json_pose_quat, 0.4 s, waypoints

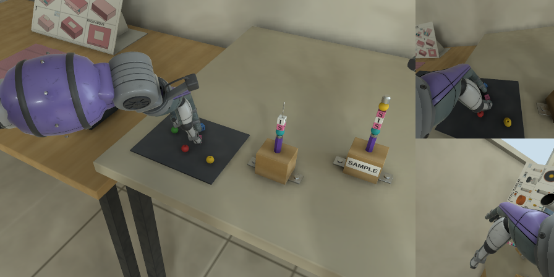R 488 -339 334, 78 61 12, 62 -78 -10, 96, tips 15 -12 123, 21 106 124, 4 106 125, -13 107 122. L 671 4 27, 8 -36 -93, -95 -32 4, 13, tips 15 -27 124, 15 -67 126, 7 -44 74, -10 -40 66. Camera 130 -214 500, 72 26 -64, 32 -95 -3
{"right": {"position": [0.488, -0.339, 0.334], "rotation": [0.278, -0.638, -0.186, -0.694], "gripper": 0.096, "thumb": [0.015, -0.012, 0.123], "index": [0.021, 0.106, 0.124], "middle": [0.004, 0.106, 0.125], "ring": [-0.013, 0.107, 0.122]}, "left": {"position": [0.671, 0.004, 0.027], "rotation": [0.123, 0.799, -0.572, 0.140], "gripper": 0.013, "thumb": [0.015, -0.027, 0.124], "index": [0.015, -0.067, 0.126], "middle": [0.007, -0.044, 0.074], "ring": [-0.010, -0.040, 0.066]}}

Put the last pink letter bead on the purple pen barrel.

{"right": {"position": [0.488, -0.338, 0.334]}, "left": {"position": [0.673, 0.005, 0.018], "rotation": [0.122, 0.798, -0.573, 0.141], "thumb": [0.015, -0.028, 0.125], "index": [0.015, -0.066, 0.126]}}
